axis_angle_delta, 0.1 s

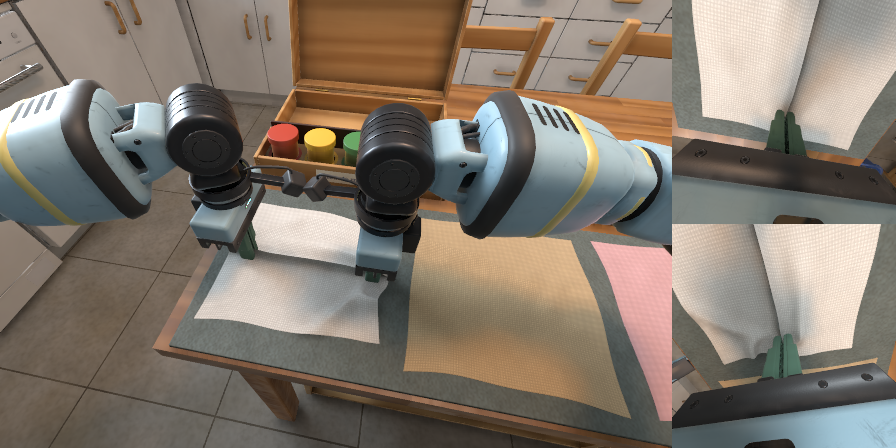R 472 -53 19, 0 0 -100, 98 -18 0, 2. L 512 134 18, 0 0 -100, -98 19 0, 2. Base. Head 0 50. Camera 233 0 408, 64 0 -76, 0 -100 0

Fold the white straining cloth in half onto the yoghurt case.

right position: 0.0 -0.1 0.1; rotation: -0.35 0.81 -0.47 0.4; gripper: 0.0
left position: 0.0 0.1 0.1; rotation: 0.66 0.70 0.27 0.2; gripper: 0.3
base: 0.0 0.0 0.0
